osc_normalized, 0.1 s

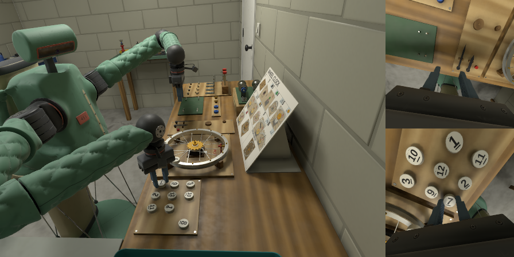R 565 -343 23, 0 1 -100, -74 -67 0, 28. L 572 165 129, 0 0 -100, 2 -100 0, 45. Base. Camera 780 -947 559, -13 87 -48, 99 10 -8

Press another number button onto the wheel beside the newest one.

[-0.002, 0.047, 0.098, -0.005, 0.001, 0.014, 1.00, 0.000, 0.000, 0.000, 0.000, 0.000, 0.000, 0.18, 0.000, 0.000, 0.000]
